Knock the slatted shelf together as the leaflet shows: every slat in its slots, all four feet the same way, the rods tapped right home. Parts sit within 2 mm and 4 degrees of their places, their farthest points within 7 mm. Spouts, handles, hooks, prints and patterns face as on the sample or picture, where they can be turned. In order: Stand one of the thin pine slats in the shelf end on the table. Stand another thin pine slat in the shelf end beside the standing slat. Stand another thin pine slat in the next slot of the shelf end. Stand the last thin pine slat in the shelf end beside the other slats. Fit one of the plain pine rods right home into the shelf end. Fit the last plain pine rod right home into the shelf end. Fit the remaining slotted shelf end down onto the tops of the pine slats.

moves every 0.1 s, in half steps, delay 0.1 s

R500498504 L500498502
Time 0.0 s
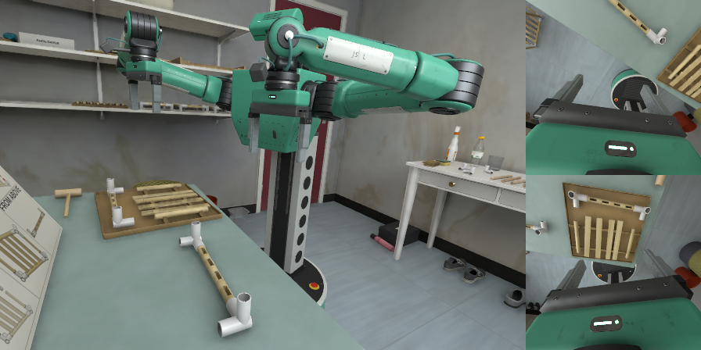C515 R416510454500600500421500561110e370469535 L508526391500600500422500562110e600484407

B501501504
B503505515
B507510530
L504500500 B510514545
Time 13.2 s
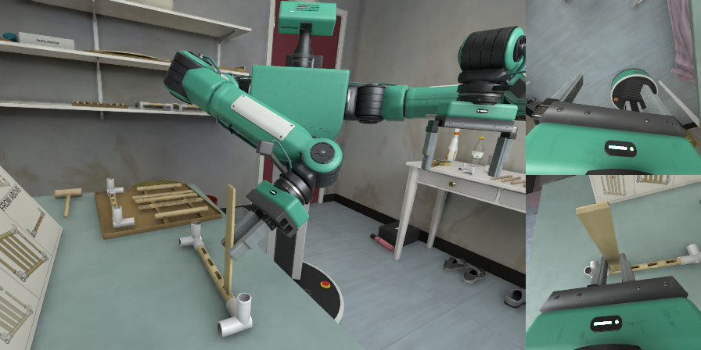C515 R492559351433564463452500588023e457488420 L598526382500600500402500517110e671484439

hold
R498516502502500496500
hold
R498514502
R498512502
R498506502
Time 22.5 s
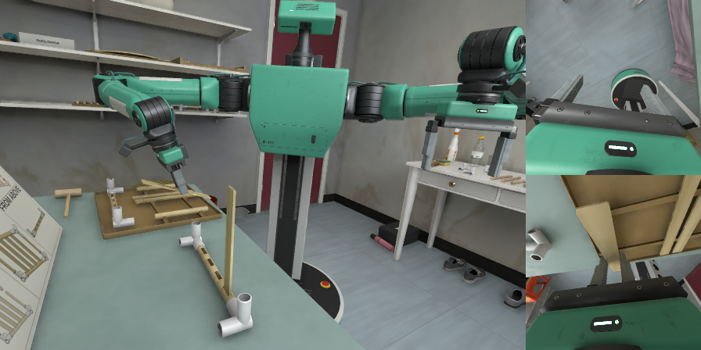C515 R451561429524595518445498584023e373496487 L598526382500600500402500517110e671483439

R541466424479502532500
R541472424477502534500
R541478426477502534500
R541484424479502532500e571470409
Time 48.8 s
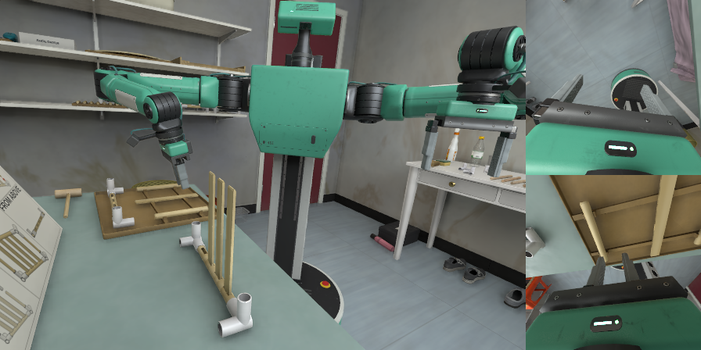C515 R447560439522596516445499584032e370493497 L598526382500600500402500517110e671483439

R453522571519498470500
R454520567519498472500
R460518560518498474500
R470516545512498481500
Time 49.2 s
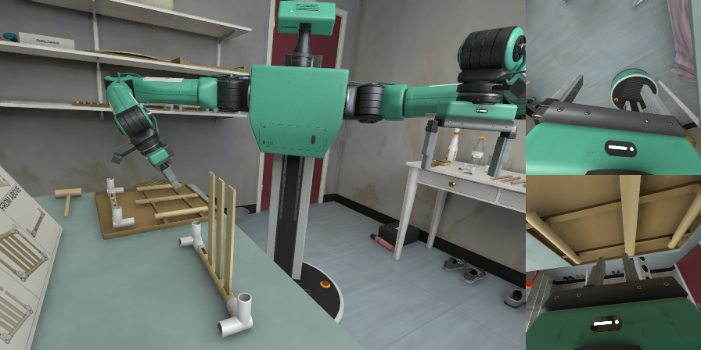C515 R436565454544585530444500583032e368496516 L598526382500600500402500517110e671483439

R481516530509500487500
R489516515
R497514506
R500510502
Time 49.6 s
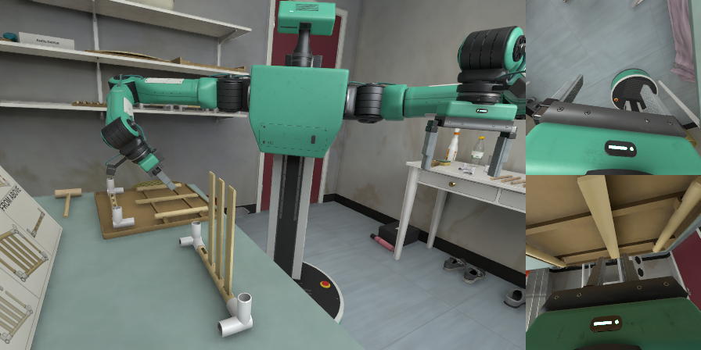C515 R432569460553577536444500583032e368496522 L598526382500600500402500517110e671483439

R502506502
R502502502500500500500
hold
hold
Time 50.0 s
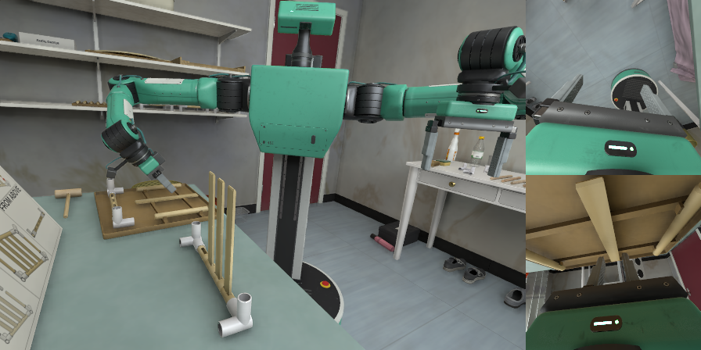C515 R432571461552577536444500583032e368496522 L598526382500600500402500517110e671483439

hold
hold
R502500500
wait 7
R500500500
R500504500
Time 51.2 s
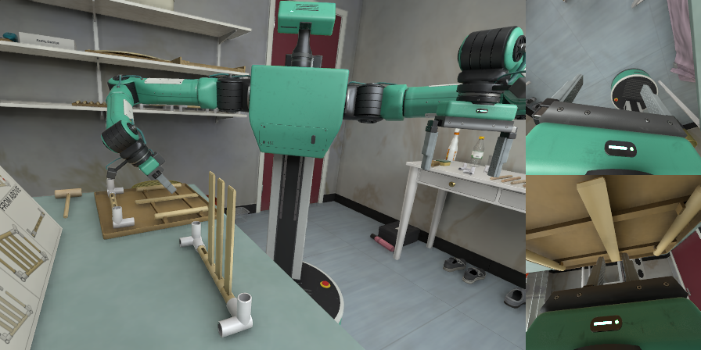C515 R432571460552577536444500583032e368496522 L598526382500600500402500517110e671483439

R502510502
R502518502
R500520502
R500520502
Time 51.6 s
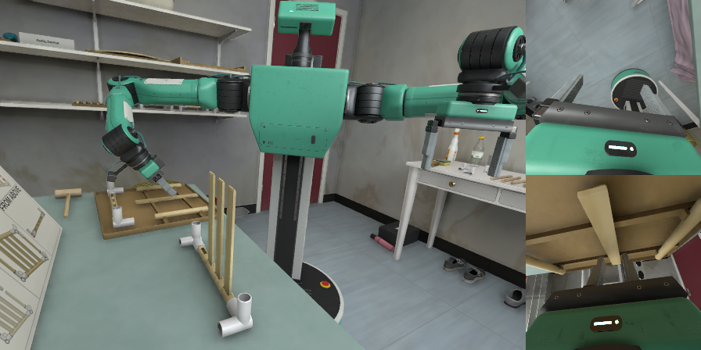C515 R432574460552577536444500583032e368497520 L598526382500600500402500517110e671483439

R502518502
R502514502
R500508502
hold
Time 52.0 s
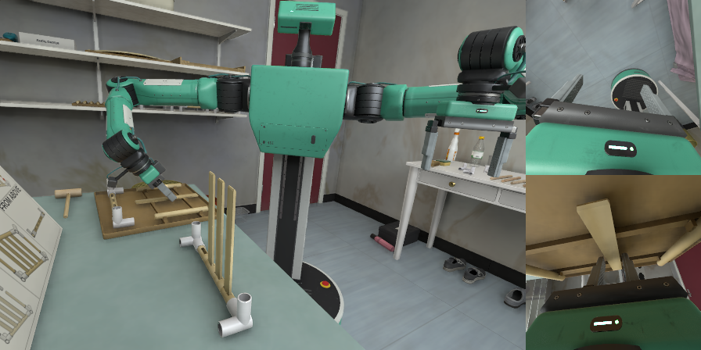C515 R432578460552577536444500583032e368498519 L598526382500600500402500517110e671483439

R500500502
R500500502500500500480
hold
hold
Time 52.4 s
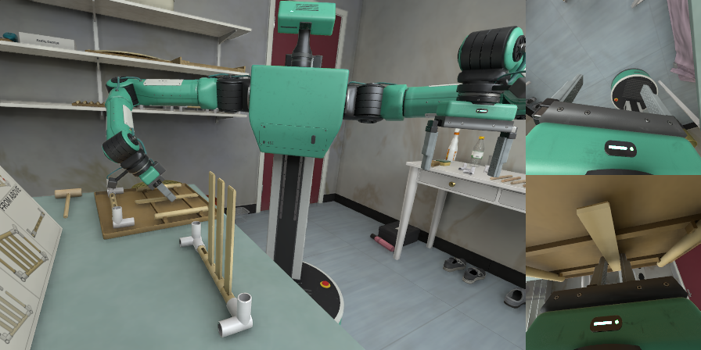C515 R432578460552577536444500583023e368498519 L598526382500600500402500517110e671483439

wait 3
R500494502
R502482500
R504470498498500500500
R507458491494500505500
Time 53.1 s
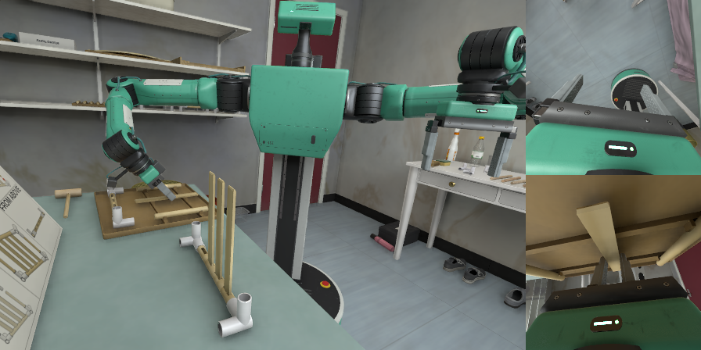C515 R432577460552577536444500583023e368498519 L598526382500600500402500517110e671483439

R514450479493500511500
R524452461488500519500e499488468
R533456446484502526500e501486448
R536458436481502530500
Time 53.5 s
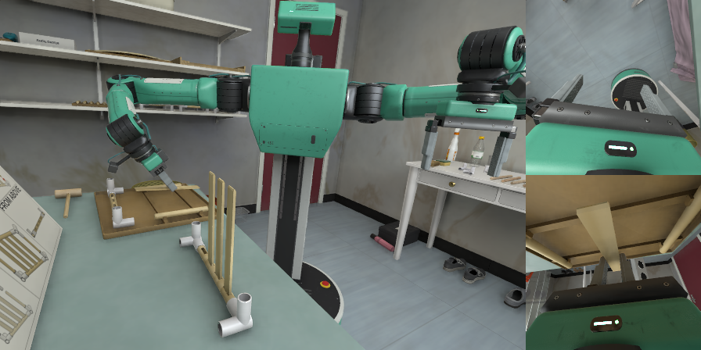C515 R435567455546583531444500583023e368496518 L598526382500600500402500517110e671483439

R538460434479502532500
R538460434479502534500
R538458434479502534500
R537458432479502532500
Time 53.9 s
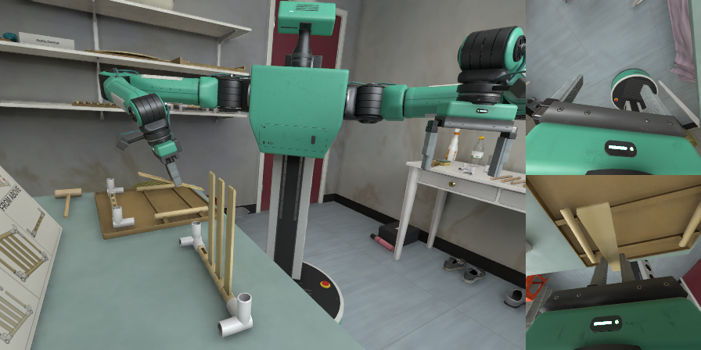C515 R443559441524595518445498584023e369493502 L598526382500600500402500517110e671483439

R537462432479502532500e532468398
R538468434479502532500e540464398
R540474434477502534500e552466392
R540484436479502534500e556474396
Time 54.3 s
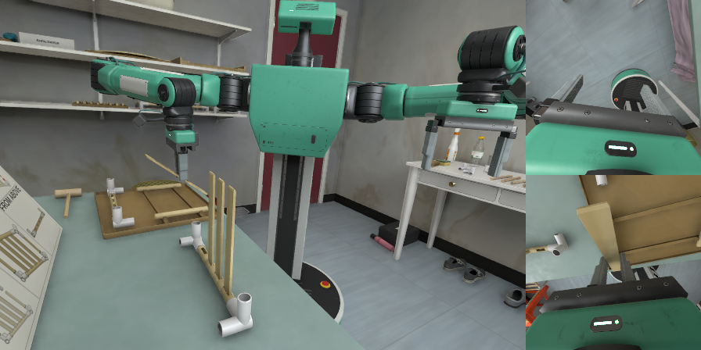C515 R451551426500600503447498585023e376486480 L598526382500600500402500517110e671483439

R542490436479500532500e566476397
R542496436479500532500e575478400
R540496436477502534500
R540496436477502534500
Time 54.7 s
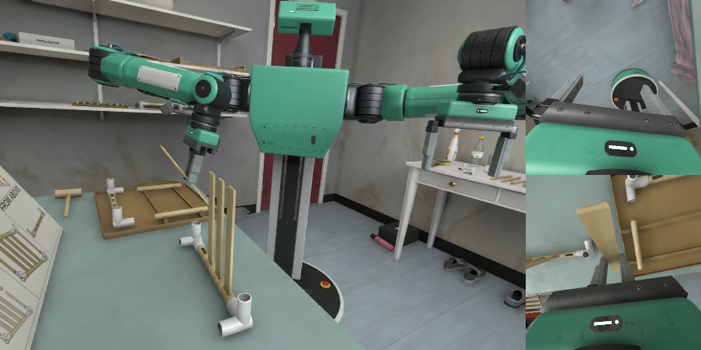C515 R460549411475596488448498585023e390480458 L598526382500600500402500517110e671483439

R542494436479502532500
R542494438479502532500
R540494440479502532500e602470434
R534498440481500530500e607464443
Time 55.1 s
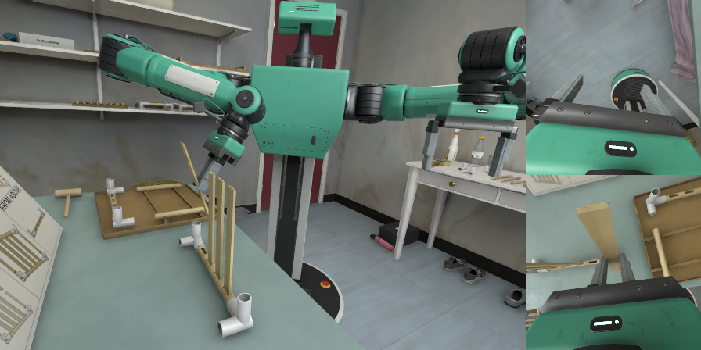C515 R469548397452584474450498587023e410477440 L598526382500600500402500517110e671484439

R526500441481500528500e594478455
R513508452484500522500
R505512465489500515500
R500512480495500509500
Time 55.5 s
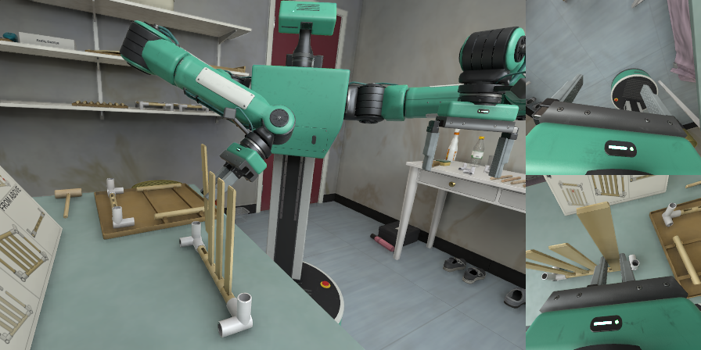C515 R475549384436568464451500587023e429472430 L598526382500600500402500517110e671483439

R499510494498500504500
R498508500
R498506502
hold
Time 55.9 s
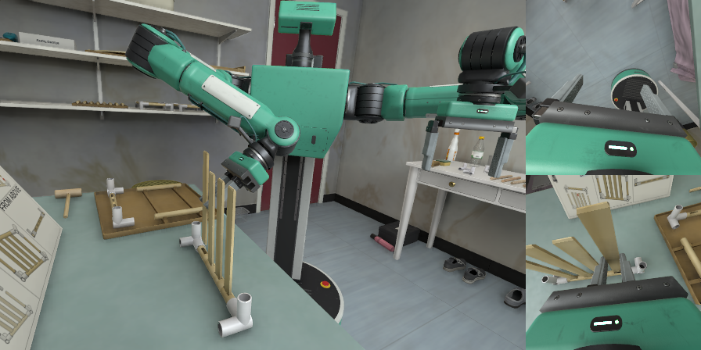C515 R476551381433564463451499587023e433474428 L598526382500600500402500517110e671483439

hold
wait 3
R496498502
hold
hold
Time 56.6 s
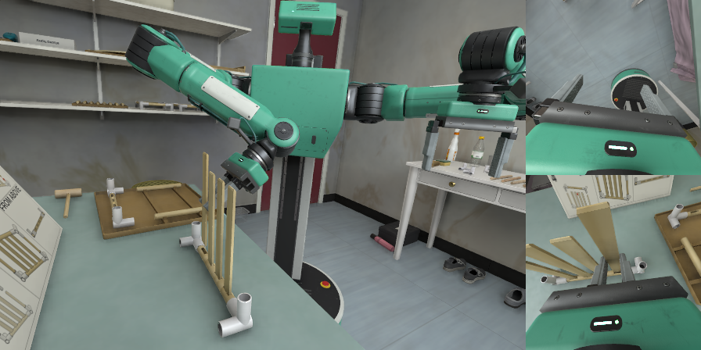C515 R475552381433564463451499587023e433475428 L598526382500600500402500517110e671483439

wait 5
R498500502
R500506502
R500514502
R500518502498502500500
R498518502
